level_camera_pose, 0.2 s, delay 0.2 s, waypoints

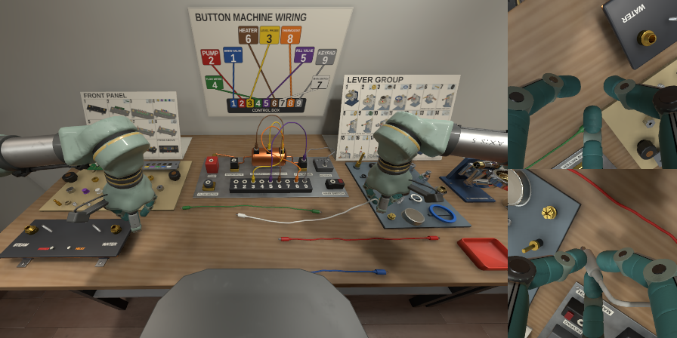R 364 420 310, 29 96 1, -96 29 -1, 10, tips 0 -14 145, 10 7 145, -11 7 145. L -300 400 251, -29 96 0, -96 -29 1, 25, tips 0 20 147, 18 -10 146, -18 -10 146. Base. Head 0 42. Camera 549, 0 68 74, 100 0 0
R591605328529596501404529499010t500500500i500500500m500500500 L425600313471596500404471501025t500500500i500500500m500500500 B500500500 E500500

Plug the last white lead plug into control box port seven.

R588605328529596501404529499000t500501500i489498495m510498496 L439603319471596500404471501024 B500500499
